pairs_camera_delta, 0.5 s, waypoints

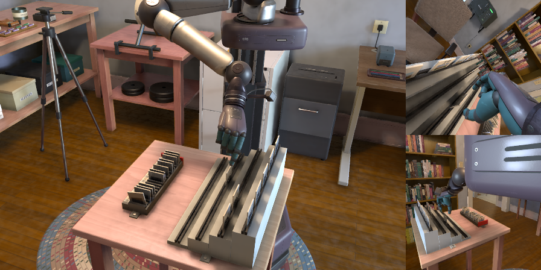R 78 58 1070, -21 92 34, 4 35 -93, 34, tips 15 13 124, 15 80 125, 6 43 74, -10 40 66, -22 40 59. Base. Camera 720, 2 -86 -51

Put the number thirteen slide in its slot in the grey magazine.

position x=-3 y=+11 z=-4 rotation rx=+7.1 ry=+24.2 rz=-0.2 grip=+1 thumb thumb_x=+0 thumb_y=-1 thumb_z=+0 index index_x=+0 index_y=+0 index_z=+0 middle middle_x=+0 middle_y=+0 middle_z=+0 ring ring_x=+0 ring_y=+0 ring_z=+0 little little_x=+0 little_y=+0 little_z=+0
